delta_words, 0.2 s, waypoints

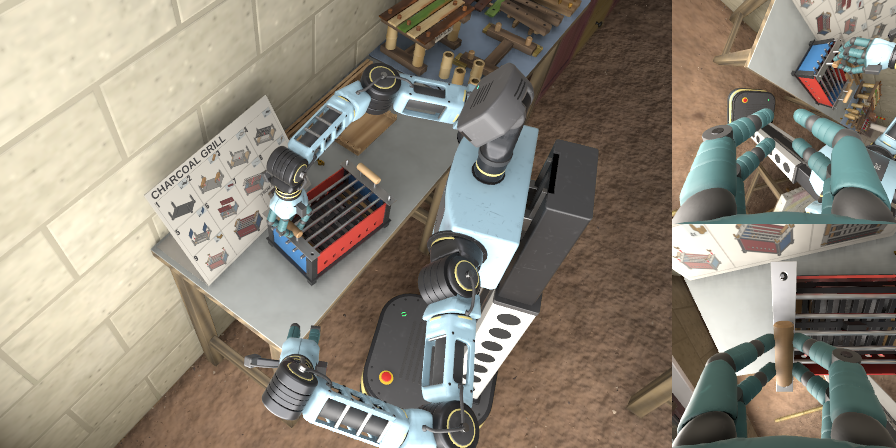R -76 1180 796, -1 100 0, 73 1 68, 13, tips 18 -14 130, 19 14 131, -19 15 130, -19 -14 130. L -28 1057 437, 7 77 64, 9 -64 76, 20, tips 19 18 131, 19 -18 131, -19 -18 131, -19 18 131. Base. Camera 2157, 2 83 56, 100 -3 0

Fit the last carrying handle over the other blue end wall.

R down 12 tipaway 0 close 13t500526486i500459469m500461471r500539471 L right 0 open 1i500500500m500500500r500500500 B500500500
